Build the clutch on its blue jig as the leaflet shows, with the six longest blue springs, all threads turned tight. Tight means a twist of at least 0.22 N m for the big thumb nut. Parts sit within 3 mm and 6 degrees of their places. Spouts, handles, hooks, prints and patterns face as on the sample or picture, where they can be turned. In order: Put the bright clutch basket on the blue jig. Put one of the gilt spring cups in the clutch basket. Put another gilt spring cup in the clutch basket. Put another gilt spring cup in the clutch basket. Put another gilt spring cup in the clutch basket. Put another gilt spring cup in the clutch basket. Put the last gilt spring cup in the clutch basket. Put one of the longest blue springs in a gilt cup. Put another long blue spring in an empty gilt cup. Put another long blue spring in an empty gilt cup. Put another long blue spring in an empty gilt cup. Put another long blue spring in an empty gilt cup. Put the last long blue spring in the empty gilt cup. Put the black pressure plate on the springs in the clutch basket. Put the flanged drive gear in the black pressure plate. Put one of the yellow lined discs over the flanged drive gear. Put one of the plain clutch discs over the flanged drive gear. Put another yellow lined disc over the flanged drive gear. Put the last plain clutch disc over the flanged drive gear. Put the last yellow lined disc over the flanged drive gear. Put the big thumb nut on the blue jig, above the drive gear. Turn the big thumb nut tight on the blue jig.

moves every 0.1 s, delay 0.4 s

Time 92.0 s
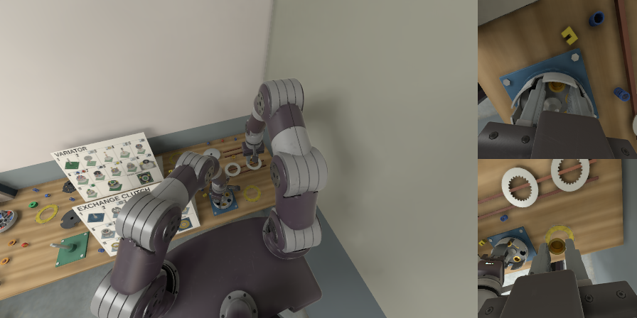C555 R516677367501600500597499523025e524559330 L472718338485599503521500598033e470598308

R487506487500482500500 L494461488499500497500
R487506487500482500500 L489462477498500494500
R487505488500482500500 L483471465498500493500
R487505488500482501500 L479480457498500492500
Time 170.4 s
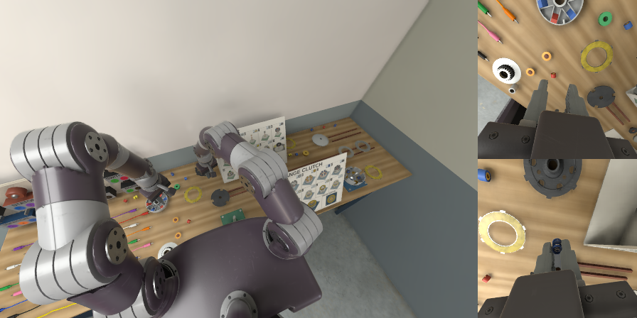C555 R462705363500600500577500564014e489592330 L421675321500600499558501581029e431554290

L485528544505514503500
L485528544505514503500
L485528544505514503500
L485528543505515503500
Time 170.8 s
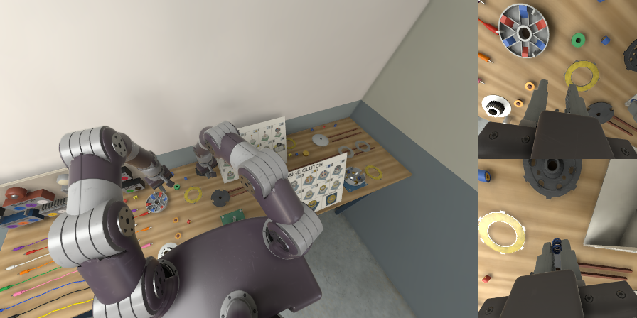C555 R462705363500600500577500564014e490592329 L414688340499600502574499567029e427569303

L485527542505514503500
L486524538505512503500
L489519531504510503500
L494510518503506502500
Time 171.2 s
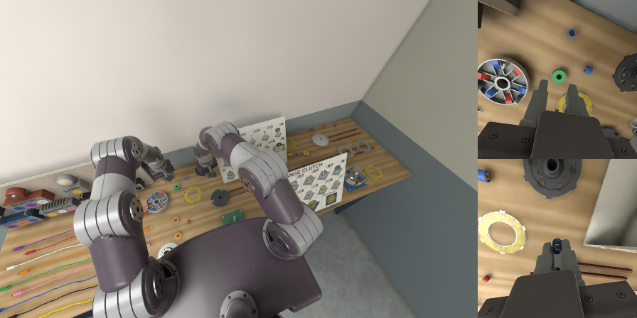C555 R462705363500600500577500564014e489592329 L407701360497600508587499550029e424588312

hold
hold
hold
hold
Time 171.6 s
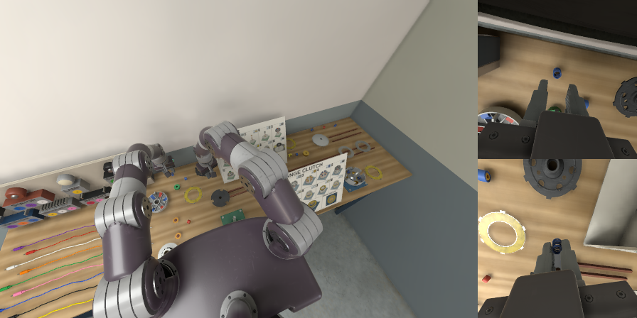C555 R462705363500600500577500564014e490592329 L402711374495599513594500535029e422607316

hold
L499509501
L498518502501500501500
L499518500
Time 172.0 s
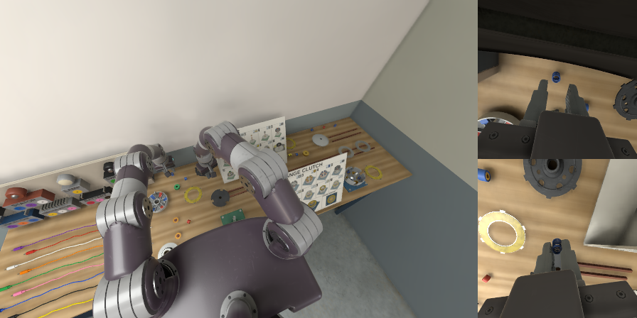C555 R462705363500600500577500564014e489592329 L401711375495599515594500534029e422609317

L500513499
L501511499
L501509499
L501505499
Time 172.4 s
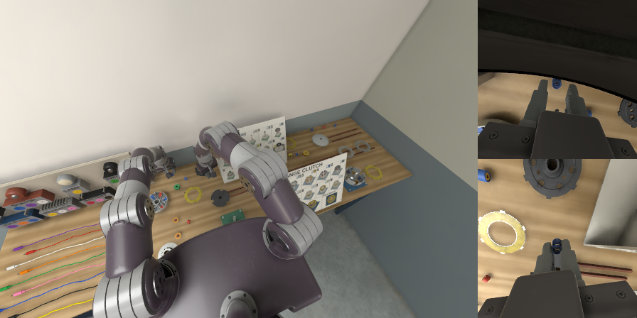C555 R462705363500600500577500564014e490592329 L401717376494599515594500534029e422614317

hold
hold
L501498499500500500477
hold
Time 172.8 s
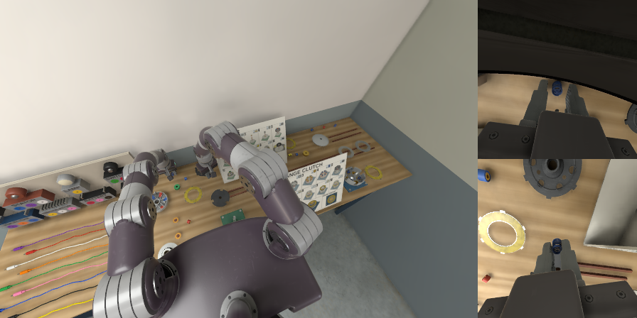C555 R462705363500600500577500564014e489592329 L401722376494599515594500534029e422620316

hold
hold
hold
hold
R511489500 L501491499
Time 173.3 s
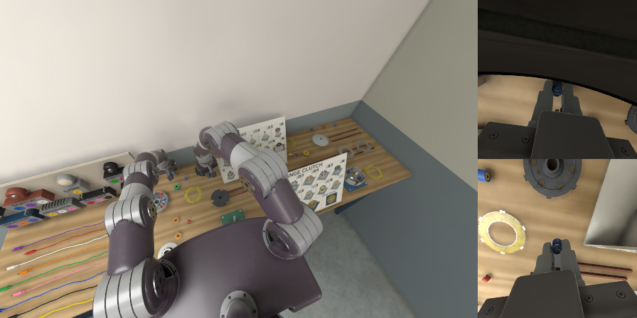C555 R462705363500600500577500564014e489592329 L401722376494599515594500534014e422621316

R522477501 L501481498500501500500
R530469502 L505470497498503500500
R535465502 L509463495497505500500
R537463502 L516458492495507499500
R537464502 L523456490494509499500
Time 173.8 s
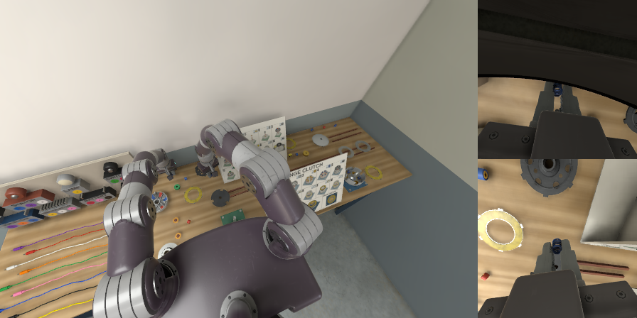C555 R466701363500600500577500564014e493587329 L401718376494599515594500533014e422616316

R536464502 L527455488494509498500
R536463502 L530456487493509498500
R536463502 L531458486493509498500
R536464503 L532458486494510498500
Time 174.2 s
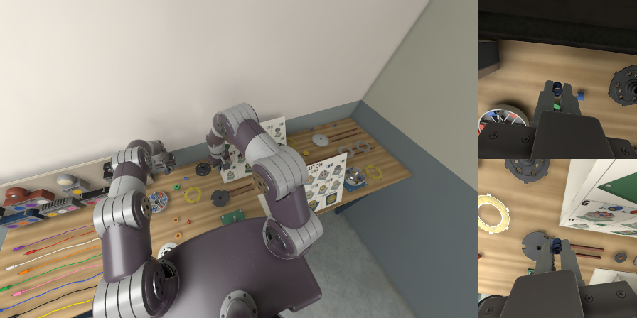C555 R479687365499600500577500564014e501575328 L406703374496599511597501525014e423604317

R536463503 L533457487496510499500
R536463502 L532458487498509499500
R536463502 L531458487499509499500
R535464502 L531458488499510499500
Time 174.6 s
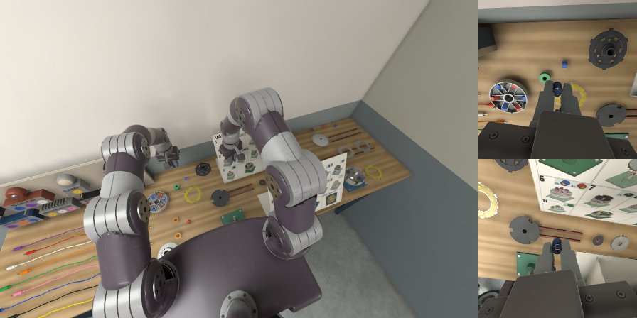C555 R494672366499600500577500564014e512562324 L418685369499600503599501511014e430586314

R530468502500499500500 L531458488499510500500
R524474502 L530460488499509500500
R514485500500500499500 L527464489499508499500
L522470491499507499500
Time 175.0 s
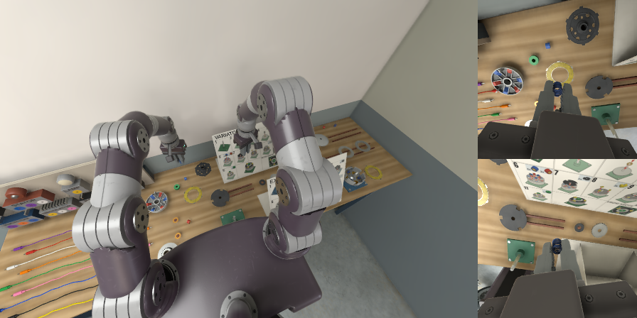C555 R510656368499600500577500564014e522552317 L432666364500600501600500497014e438569308

L512482495
hold
L500499499
R500499499
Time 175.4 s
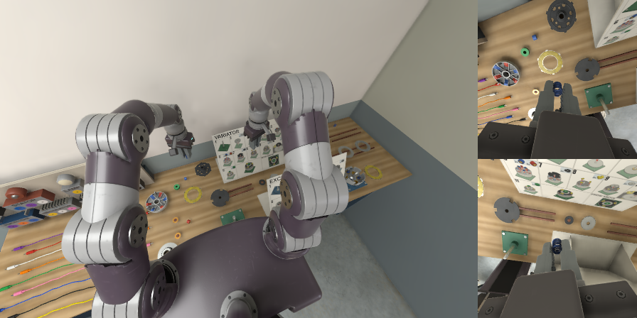C555 R518647369500600500577500564014e528547313 L444650359500600501599500483014e444558300

hold
hold
L500499498
R499499498 L499499497
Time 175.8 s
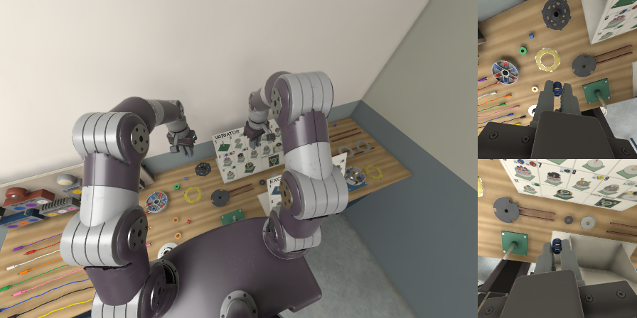C555 R519647369500600500577500564014e528547313 L447647359500600500598500482014e446555298

L499499498
hold
hold
hold
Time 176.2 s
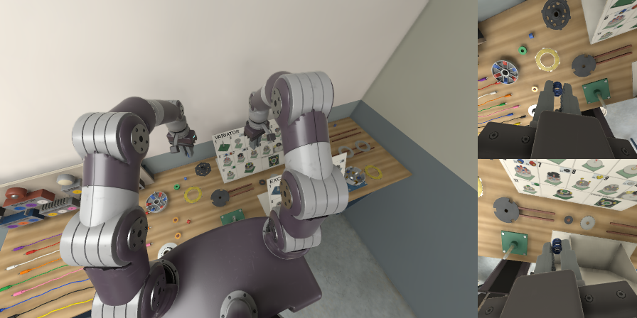C555 R519647369500600500577500564014e528547313 L447647359500600500598500482014e446555298

B499497500
B498492500
R501499498 B496485500
B494479500
B492473500
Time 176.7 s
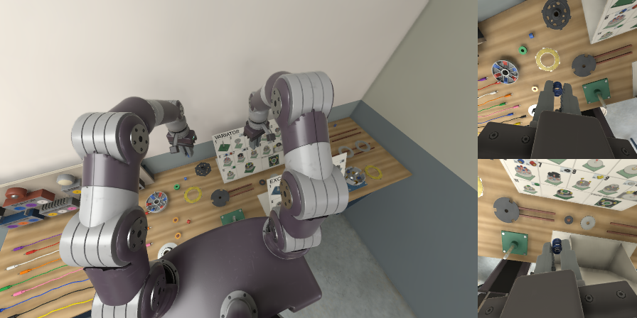C555 R519647368500600500577500564014e528547313 L447647358500600500598500482014e446555298

B491468500
B490463500
B488458501
B487453501
